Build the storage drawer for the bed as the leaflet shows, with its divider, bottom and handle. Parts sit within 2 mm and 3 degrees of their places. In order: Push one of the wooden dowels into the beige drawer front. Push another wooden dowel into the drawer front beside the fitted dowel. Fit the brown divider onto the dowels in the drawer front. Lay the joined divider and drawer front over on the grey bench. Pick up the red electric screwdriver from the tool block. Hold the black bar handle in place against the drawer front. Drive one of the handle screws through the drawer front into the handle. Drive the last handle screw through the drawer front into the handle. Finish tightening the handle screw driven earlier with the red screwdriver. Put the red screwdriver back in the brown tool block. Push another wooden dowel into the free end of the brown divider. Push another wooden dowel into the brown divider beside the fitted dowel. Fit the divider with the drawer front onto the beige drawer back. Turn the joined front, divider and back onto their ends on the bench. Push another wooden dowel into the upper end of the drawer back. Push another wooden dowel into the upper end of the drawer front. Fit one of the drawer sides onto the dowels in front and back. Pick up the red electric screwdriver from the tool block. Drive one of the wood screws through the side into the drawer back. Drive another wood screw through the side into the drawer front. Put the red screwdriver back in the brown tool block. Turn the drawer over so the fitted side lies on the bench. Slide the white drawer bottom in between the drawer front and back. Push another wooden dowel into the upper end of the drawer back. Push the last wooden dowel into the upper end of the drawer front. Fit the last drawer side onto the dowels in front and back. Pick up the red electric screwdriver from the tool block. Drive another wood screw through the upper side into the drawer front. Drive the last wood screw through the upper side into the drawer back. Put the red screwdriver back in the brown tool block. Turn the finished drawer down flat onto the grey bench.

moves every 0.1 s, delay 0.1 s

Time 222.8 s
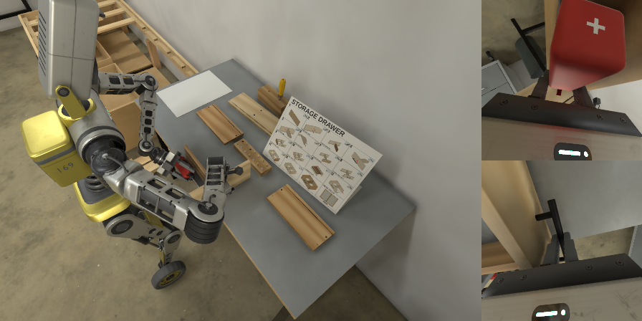C553 R478737383500600500557500418011e477650318 L446738409581551470559432544042e395684492

R498500504502503501500 L503499495
hold
L504498495
hold
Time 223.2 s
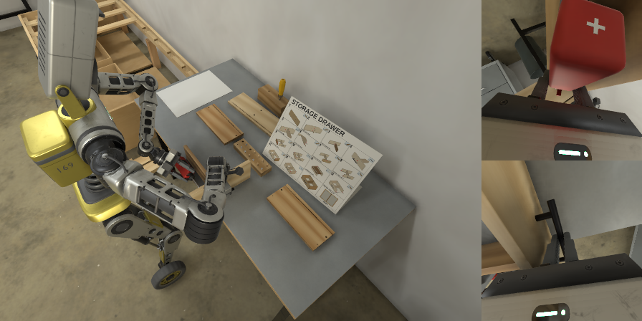C553 R479738383499600500556500417011e477651318 L446738408581551471558432544042e396684491

hold
L503499496500501499500
hold
R496499504502503501500
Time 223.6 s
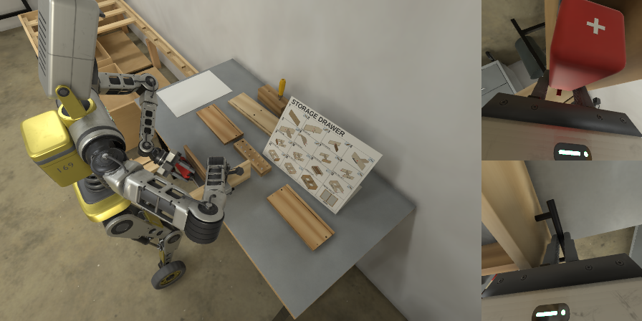C553 R479738383500600500556500417011e477651318 L447738408581550471558432544042e396684491

hold
hold
hold
hold
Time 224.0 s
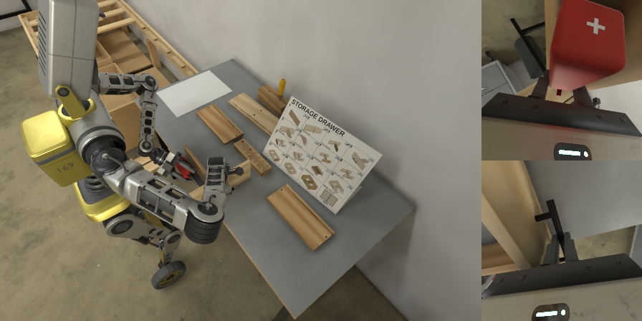C553 R479738383500600500556500417011e477651318 L447738408581550471558432544042e396684491

hold
hold
hold
L503498495
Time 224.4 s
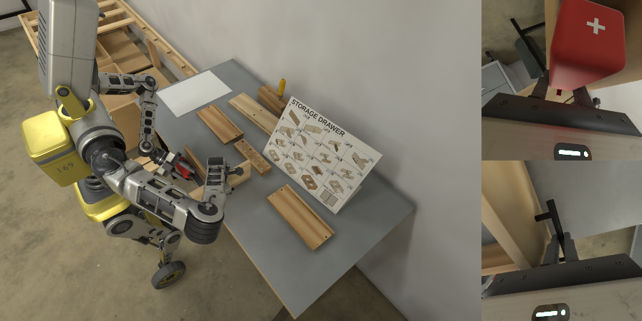C553 R479738383500600500556500417011e477651318 L447738408581550471558432544042e396684491

hold
L504498495
L504498494
R496498505
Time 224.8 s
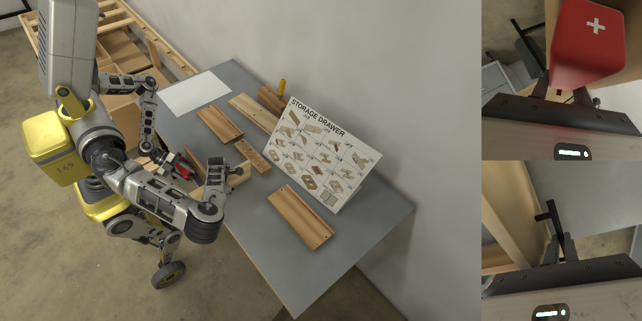C553 R479738383500600500556500417011e477651318 L447738408581551471558432544042e396684491

L504498494
hold
hold
hold
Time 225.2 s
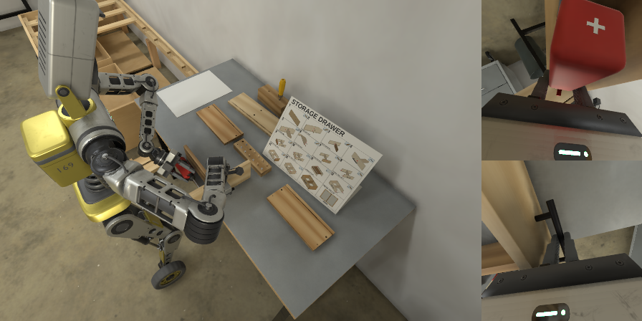C553 R479737383500600500556500417011e477651318 L447738408581551471558432544042e396684491

hold
hold
hold
hold
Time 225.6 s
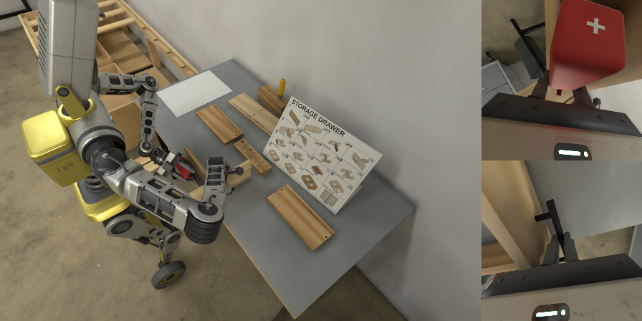C553 R479737383500600500556500417011e477651318 L447738408581551471558432544042e396684491

hold
hold
hold
hold
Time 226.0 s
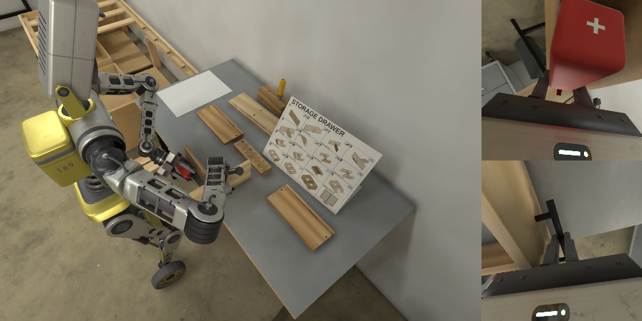C553 R479737383500600500556500417011e477651318 L447738408581551471558432544042e396684491

hold
hold
hold
hold
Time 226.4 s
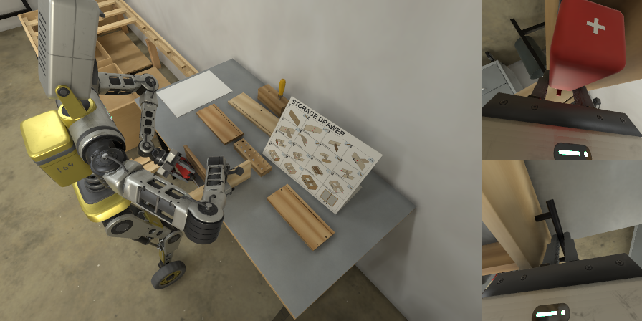C553 R479737383500600500556500417011e477651318 L447738408581551471558432544042e396684491

hold
R496500504502502501500
R497500503501501501500 L503498496
R497500502501500501500 L502498497
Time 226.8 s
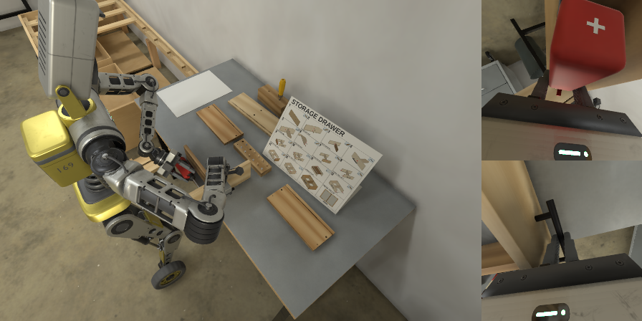C553 R479737383500600500557500418011e477651318 L447738408581551471558432544042e396684491

R497499502501500501500 L502498498
L501498498
R498499502 L501499499
hold
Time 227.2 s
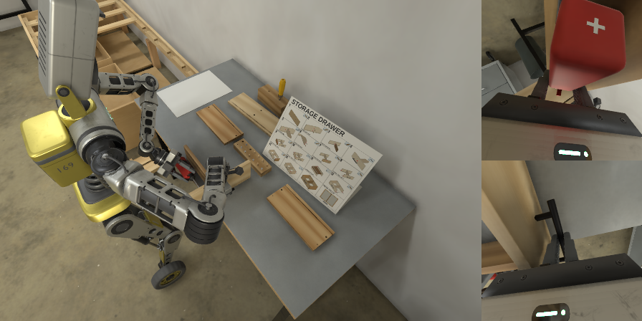C553 R479737383500600500558500418011e477651318 L447738408581551471559432544042e396684491

hold
hold
hold
hold
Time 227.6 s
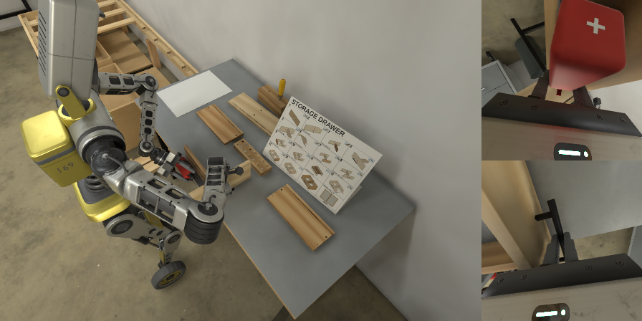C553 R479737383500600500558500418011e477651318 L447738408581551470559432544042e396684491

hold
hold
L501498498
hold
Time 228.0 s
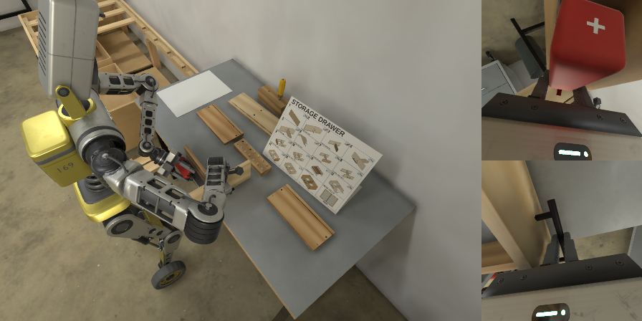C553 R479737383500600500558500418011e477651318 L447738408581551470558432544042e396684491

hold
hold
hold
hold
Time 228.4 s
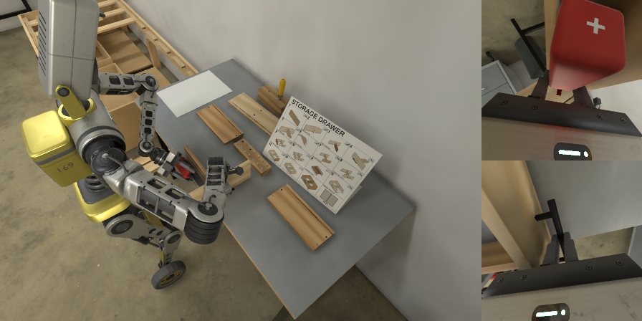C553 R479737383500600500558500418011e477651318 L447738408581551471558432544042e396684491

hold
hold
hold
hold
